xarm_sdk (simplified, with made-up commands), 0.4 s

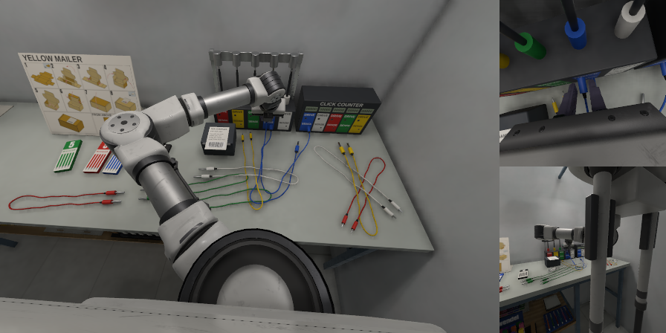R 837 -25 90, 49 -1 -87, 0 -100 1, 23. Base. Head 4 54. Camera 243 5 578, 59 4 -81, 6 -100 0
arm.set_servo_cartesian([836.5, -25.4, 89.6, 179.5, -29.3, 0.1])
arm.set_gripper_position(175)
base.move(0.0, 0.0, 0.0)
head.move(3.6, 54.1)

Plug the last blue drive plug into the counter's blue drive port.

arm.set_servo_cartesian([796.5, -57.5, 127.9, 179.5, -29.9, -4.1])
base.move(0.1, 0.0, 0.0)
head.move(3.4, 54.0)
